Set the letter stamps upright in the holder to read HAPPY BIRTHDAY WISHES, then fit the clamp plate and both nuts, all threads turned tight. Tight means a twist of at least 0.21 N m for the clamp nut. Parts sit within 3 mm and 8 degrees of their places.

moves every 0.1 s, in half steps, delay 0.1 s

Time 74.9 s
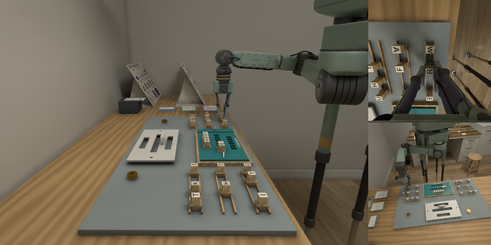C517 R544568511500600500600500497017e634517508

R492442450
R485460420
R480482399500500500500
R480496391
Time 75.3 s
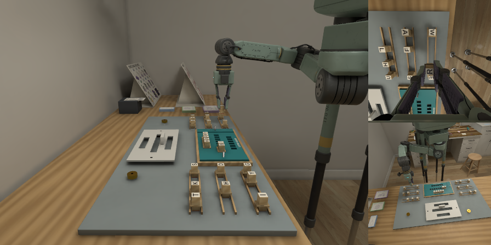C517 R542558499500600501600500497017e632510507

R480500387498500502500e461490504
R480500387e455494505
R480500387497500504500
R480500389
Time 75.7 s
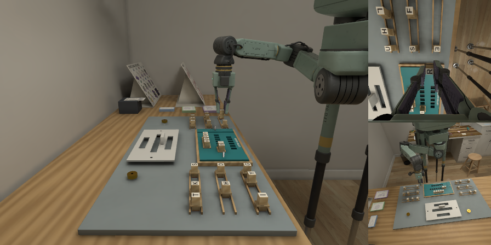C517 R538557475499600500600501497017e624507508

R480500389500500502500
R480500389500500502500
R478500387
R480500389498500502500e412480481
